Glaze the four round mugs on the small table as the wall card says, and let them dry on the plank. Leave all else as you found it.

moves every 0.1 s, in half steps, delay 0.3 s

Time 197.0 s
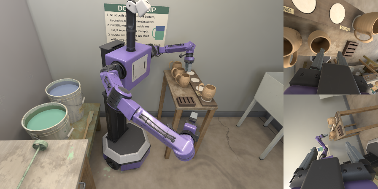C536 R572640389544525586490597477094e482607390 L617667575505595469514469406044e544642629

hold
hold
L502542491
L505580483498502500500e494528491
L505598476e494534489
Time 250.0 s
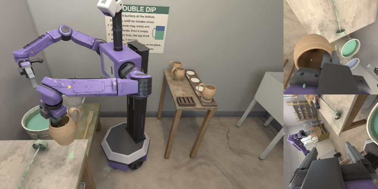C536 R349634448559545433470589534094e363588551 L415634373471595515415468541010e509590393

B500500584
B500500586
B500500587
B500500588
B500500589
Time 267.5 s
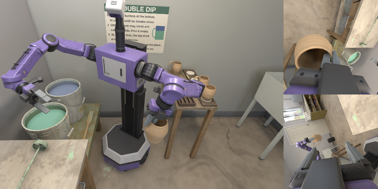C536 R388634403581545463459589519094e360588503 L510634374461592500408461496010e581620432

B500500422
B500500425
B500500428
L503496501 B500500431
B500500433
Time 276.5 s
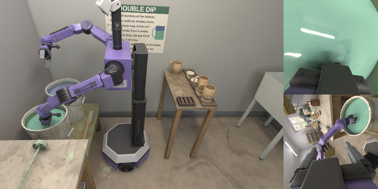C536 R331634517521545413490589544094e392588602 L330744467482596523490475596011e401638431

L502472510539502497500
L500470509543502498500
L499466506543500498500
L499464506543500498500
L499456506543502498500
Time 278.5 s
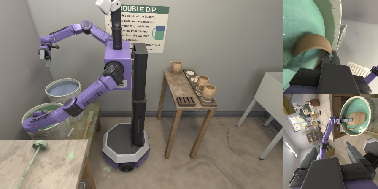C536 R330634517521545413490589544094e392588602 L331712472486535593494406534011e412652422

R491484500510506503500 L500454509527500504500
R480472499518512504500 L502454510527500504500
R477468498522514506500 L500454509527500504500
R481472498520510505500 L502458510526500506500
R487482498512506503500 L501468507518500504500
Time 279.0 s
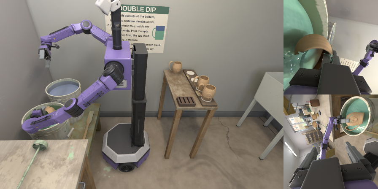C536 R330633517521547414490589545094e392587601 L330703473485516598497401516011e413653423

hold
R498498504502502501500 L502490501504500500500
R501498503 L502494501
L502496501504500500500
L502496501
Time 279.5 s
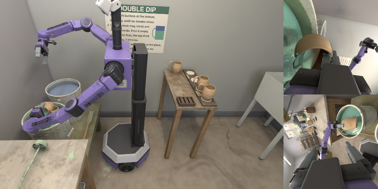C536 R326629517513557419491582556094e393582597 L330696475485502599500400502011e413655424

hold
L502496501504500502500
hold
hold
L502494501
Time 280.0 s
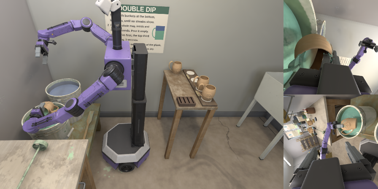C536 R326629517513557419491582556094e394581597 L330696475485501599500400501011e412655425

hold
hold
R504500502
hold
hold
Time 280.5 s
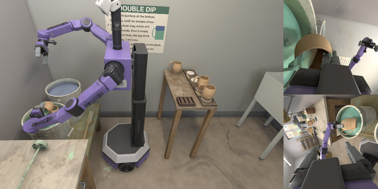C536 R326628517513557419491582556094e394581597 L330696475485500599500400500011e412655425

hold
R499498502 L503482504511500501500e505508503
R499496502502500501500 L501466507519500502500e505512507
L501454512525500503500
L501448512527500504500
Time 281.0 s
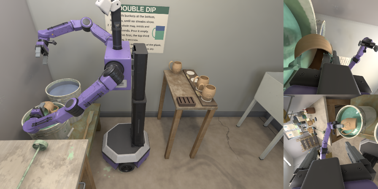C536 R326629517513557419491582556094e394581597 L330696475485500599500400500011e412655425

L501446512527500504500
L498444513527500504500
L500446513527500504500
L499448511529500505500
L503450508529500505500
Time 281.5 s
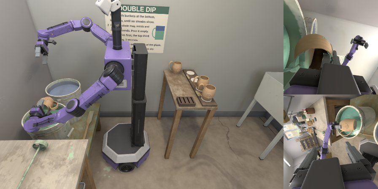C536 R325628517513558419491582557094e394581597 L330687476485485598502401485011e413657426

L502450505527500504500
L502452501526500506500
L501452498526500506500
L502454496527500504500
L502454496527500504500
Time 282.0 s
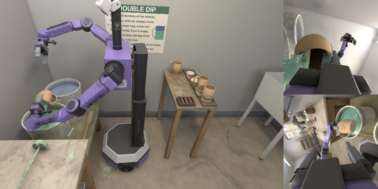C536 R325628517513558419491582557094e394581597 L330677478485466593505406466011e413659428

L504456497527500504500
L504454497529500505500
L503448499529500505500
L504438502531500504500
L505424507531500504500
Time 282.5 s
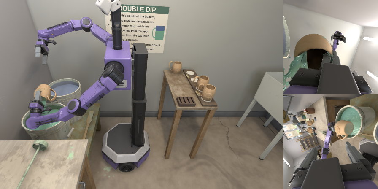C536 R326628517513558419491582557094e394581597 L330668478487449585508414450011e413660430

L506412510533500505500
L507406512535500506500
L506408514532500507500
L506426512527500504500
L505448509519500502500
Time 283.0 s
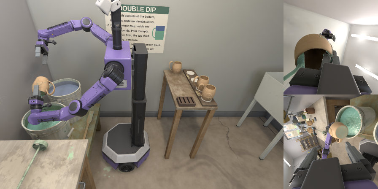C536 R326628517513558419491582557094e394581597 L330655478488432572511427432011e415662430

L505470504
hold
hold
hold
hold
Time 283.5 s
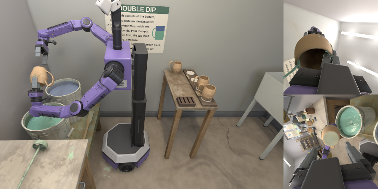C536 R326628517513558419491582557094e394581597 L331640481490420559513440421010e416662429

hold
hold
L501494503
hold
hold
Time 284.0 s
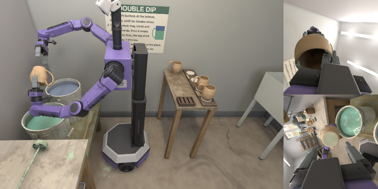C536 R326628517513558419491582557094e394581597 L331640481490420559513440421010e416662429

hold
hold
hold
R504520473
R506538445498498499500
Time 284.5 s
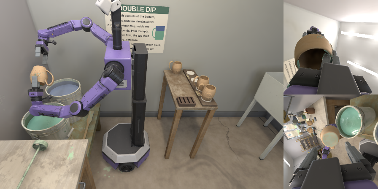C536 R326628517513558419491582557094e394581597 L331640481490420559513440421010e416662429

R509550431
R508546437
R508534451
R508524464
R506514478
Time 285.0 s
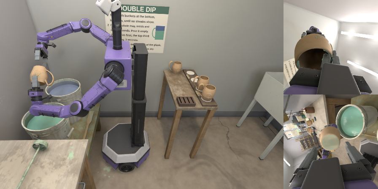C536 R326633511514557419491582556094e391583593 L331640481490420559513440421010e416662429

hold
hold
R500500500500500500460
R502500501500500500460
R502500501500500500460
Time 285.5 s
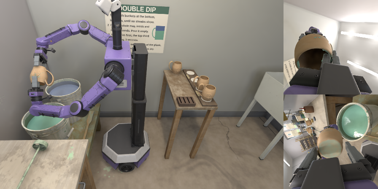C536 R327639503514557419491582556094e390585589 L331640481490420559513440421010e416662429

R502500501500500500490
R502500501500500500490
R502500501500500500490
hold
hold
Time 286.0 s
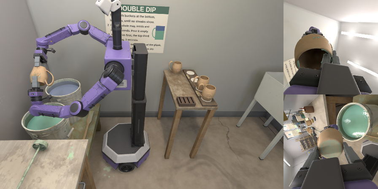C536 R327639503514557419491582556079e390586589 L331640481490420560513440421010e416662429

hold
hold
L501498498502500501533
hold
hold
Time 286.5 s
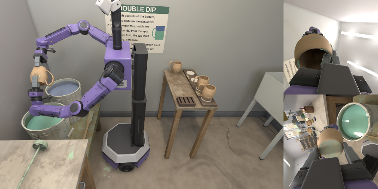C536 R327639503514556419491583556079e390586589 L331640481490420560512440421010e416662429

hold
R500494500
hold
hold
hold
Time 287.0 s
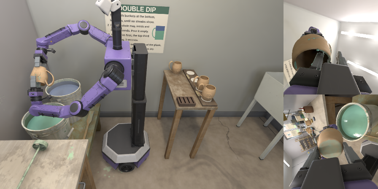C536 R327639503514557419491582557079e390585589 L331640481491420559513440421043e415662429

hold
hold
hold
hold
hold
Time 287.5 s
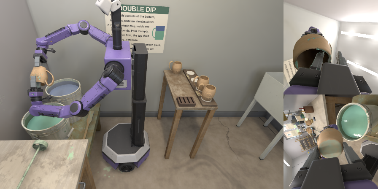C536 R327639503514557419491582557079e390585589 L331640481491420559513440421043e415662429

hold
L505524485
R502496501502500501500 L507550468
R502486505514500502500 L510568456500498500500
R504474511530500506500 L509566458e497502512
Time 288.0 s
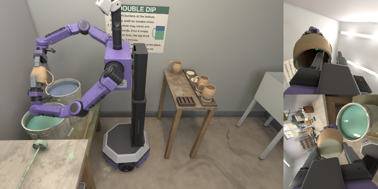C536 R327639503514557419491582556079e390585589 L331640481491420559513440421043e415662429

R505464513541502507500 L508550466e492496512
R507462517545502508500 L507532477
R506470520545502508500 L504516487
R504482529543500507500
R502504541539500507500
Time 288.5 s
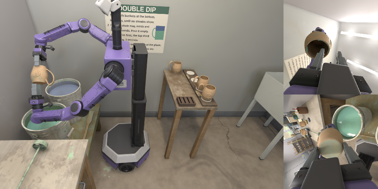C536 R328635505512571431489570570079e394577582 L333652473490420559513440421043e415663432

R501524558532500507500 L500500500
R502542574529500505500
R500554587527498504500
R500560593525498503500
R500564593525498503500
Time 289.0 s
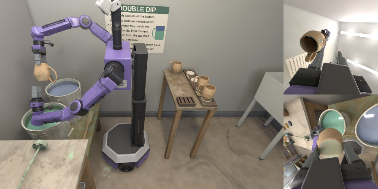C536 R328634511507588453486547587079e398572576 L333654471490420559513440421043e415663433

R500566593525498503500
R500566591525496503500
R500568591524496505500
R500568591526496506500
R500570591526498506500
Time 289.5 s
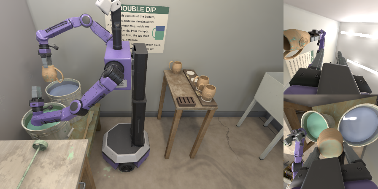C536 R328648530504596471484529594079e399570579 L333654471490420559513440421043e415663433

R501572589525498503500
R501580580523498502500
R501590567519498502500
R502604546513498502500
R502616528508500502500
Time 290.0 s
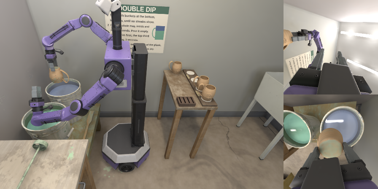C536 R328663549501599490481510598079e398571579 L333654471490420559513440421043e415663433

R503622512
R501622503
R503614499
R503604499
R501586498
